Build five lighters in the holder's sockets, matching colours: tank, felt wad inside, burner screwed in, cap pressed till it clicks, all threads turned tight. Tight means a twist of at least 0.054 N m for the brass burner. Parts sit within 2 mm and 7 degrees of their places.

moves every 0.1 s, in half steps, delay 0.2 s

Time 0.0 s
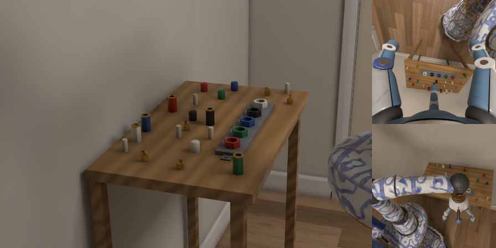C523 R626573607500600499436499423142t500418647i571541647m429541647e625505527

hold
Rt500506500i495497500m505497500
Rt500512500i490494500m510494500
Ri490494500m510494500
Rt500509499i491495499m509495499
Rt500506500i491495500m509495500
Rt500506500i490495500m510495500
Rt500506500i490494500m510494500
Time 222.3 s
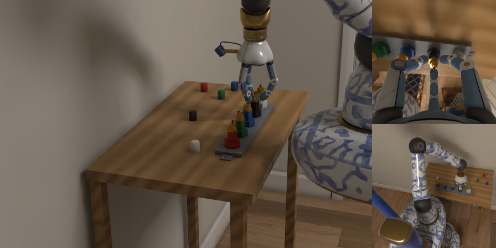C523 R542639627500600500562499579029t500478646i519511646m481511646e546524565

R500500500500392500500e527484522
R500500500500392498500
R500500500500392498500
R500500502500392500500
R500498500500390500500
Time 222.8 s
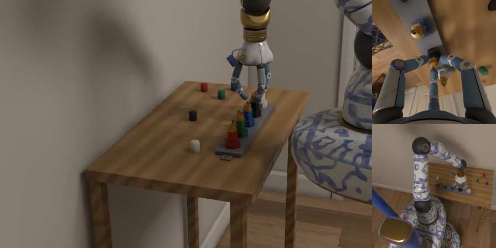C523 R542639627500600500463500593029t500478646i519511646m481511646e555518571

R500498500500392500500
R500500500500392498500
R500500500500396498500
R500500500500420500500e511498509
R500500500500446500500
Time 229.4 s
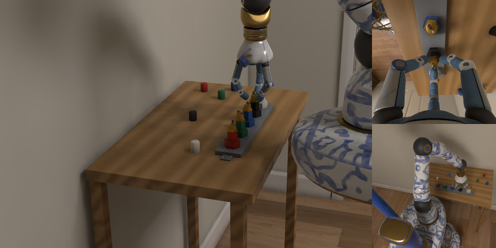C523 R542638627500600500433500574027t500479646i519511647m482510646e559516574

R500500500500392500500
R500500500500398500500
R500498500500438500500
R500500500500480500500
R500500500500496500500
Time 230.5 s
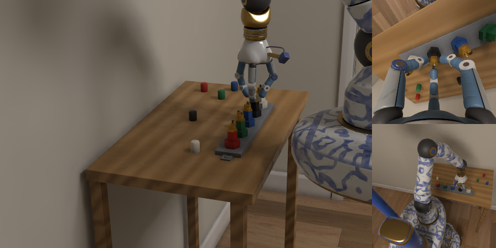C523 R542639627500600500404500472027t500479646i519511647m482510646e566514580

R500500500500504500500t500504499i493496497m507496497
R500500500500512500500t500500501i498499500m502499500
R500500498500524500500t500500501m502499500
R500498498500548500500t500507497i491495496m508496496
R502498500500570500500t500515493i482489489m518490489e481506485
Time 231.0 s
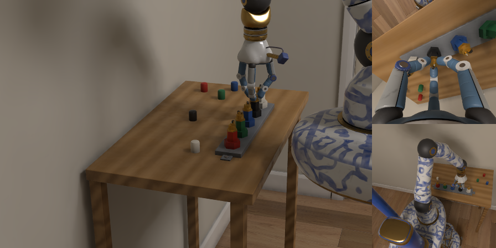C523 R542639627500600500402500479015t500484646i513508646m487507646e566514580

R500500500498590500500t500517491i479488486m520488486
R500500500500602500500t500517490i478488484m521487485
R500500500500608500500
R500500500500608502500t500516491
R500500500500608502500i479488485e471512478
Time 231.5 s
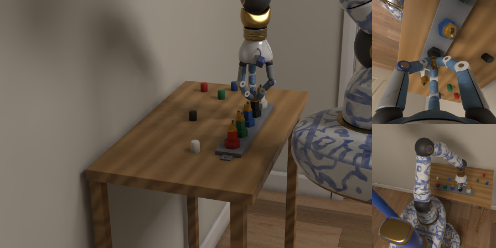C523 R542639627500600500416500554010t500487646i511506646m489506645e561515576

R500500500500608500500
R500500500500608500500
R500500500500610500500
R500500500500610500500
R500500500500608502500e464524472
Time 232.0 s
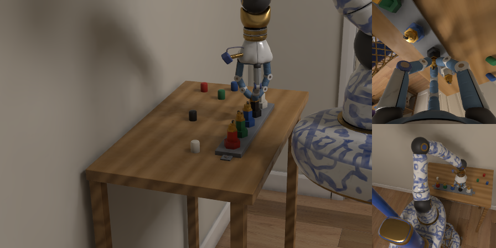C523 R542639627500600500505500600010t500487645i511506645m489506645e553519570

R500500500500608502500
R500500500500610500500
R500500500500608500500
R500500500500608500500
R500500500500608500500e462536474
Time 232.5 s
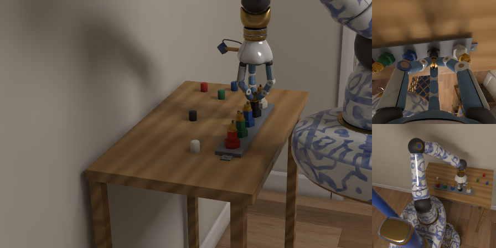C523 R542639627500600500589500546010t500487645i511506645m489506645e543526563

R500500500500608500500
R500500500500608500500
R500500500500608500500
R500500500500610500500e469540480
R500500500500606502500
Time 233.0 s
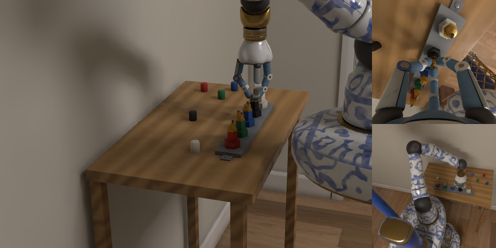C523 R542639627500600500584500446010t500487645i511506645m489506645e534535557

R500500500500584502500
R502500500500556500500
R502500500500528498500
R500500500500510500500
hold
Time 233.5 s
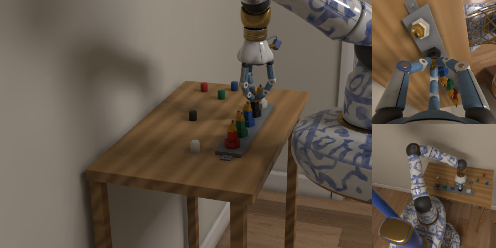C523 R542639627500600500524500403010t500487645i511506645m489506645e528543554

hold
Rt500508496i489494494m511493494
R500500500500496500500t500501500i499500500m501500500
R500500500500478500500t500499500i501500500m499500500e502498502
R500498500500454500500t500499500i501501500m499501500
R500500500500426498500t500498499i502501499m499501499
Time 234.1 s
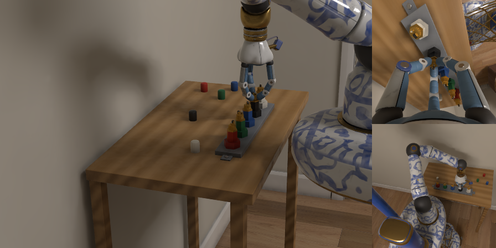C523 R542639627500600500523500403011t500486646i512507646m489506646e528543554

R502500500500402498500t500498499m498501499
R500500500500392500500t500494500i506503500m495503500e525464515
R500498500500390500500m495503501
R500498500500390500500t500496501
R500498500500392500500i502501501
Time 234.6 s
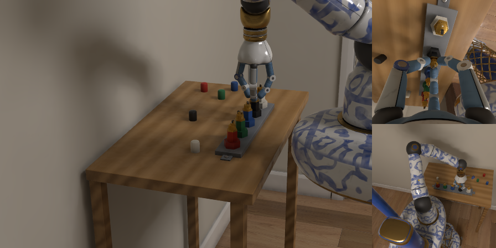C523 R542639627500600500576500435017t500483645i514508645m486508645e533536556

R500500500500392500500
R500500500500392500500e531470520
R500498500500390500500
R500498500500390498500
R502500502500392500500
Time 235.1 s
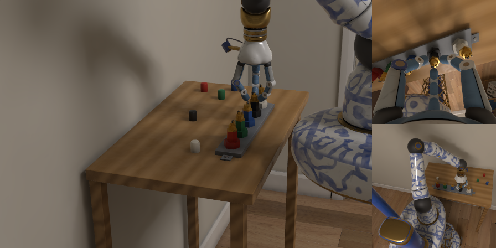C523 R542639627500600500590500543027t500478646i519511647m482510646e542527562

R500500500500392500500
R500498500500392500500
R500500500500390500500e529484520
R500500500500392500500
R500500500500392498500
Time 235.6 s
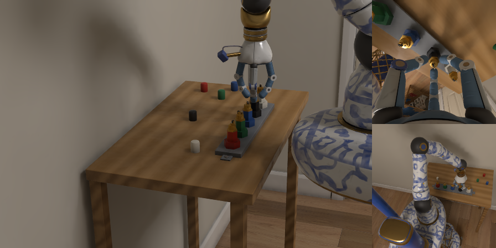C523 R542639627500600500507500600027t500478646i519511647m482510646e552519570

R500498500500394498500
R500500500500392500500
R500500500500392500500
R500500500500392500500
R500498500500392500500e519494515
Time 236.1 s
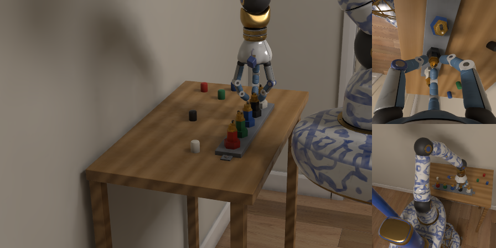C523 R542639627500600500418500557027t500478646i519511647m482510646e560516575

R502498500500396500500
R500500500500424500500
R500500500500456500500
R500500500500480500500
hold
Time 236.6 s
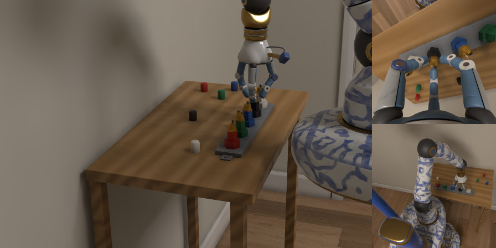C523 R542639627500600500406500467027t500478646i519511647m482510646e566514580

hold
hold
Rt500505500i495497500m504498500
Rt500511500i490494500m509495500
Rt500503499i496497498m504498499
R500498500500502500500t500509496i488493494m512493494
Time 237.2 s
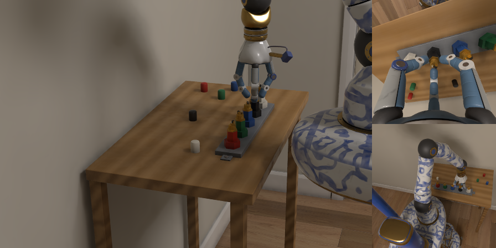C523 R542639627500600500409500458024t500480646i517510647m483510646e566514580

R500498500500512500500t500502499i496498498m503499499
R500500500500526500500t500510497i488493495m511494495
R500500500500548500500t500516493i480489489m519490489
R498500500500570500500t500519490i476486484m523487484
R500500500500588500500
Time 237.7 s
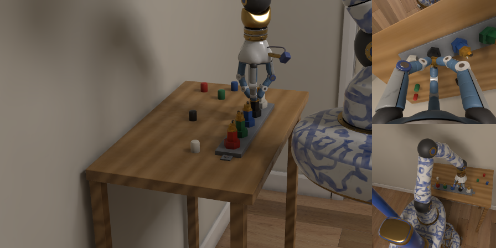C523 R542639627500600500404500473011t500486646i512507646m488507646e566514580

R500498500500602500500
R500498500500608500500e473508478
R500500500500610500500
R500500500500608502500
R500500500500608502500
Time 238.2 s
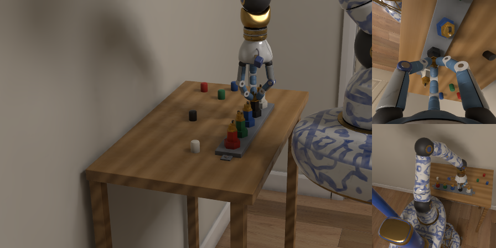C523 R542639627500600500420500559010t500487646i511506646m489507646e560516576

R500500500500610500500e466516474
R500500500500608500500
R500500500500608500500
R500500500500608500500
R500500500500608500500e462524472
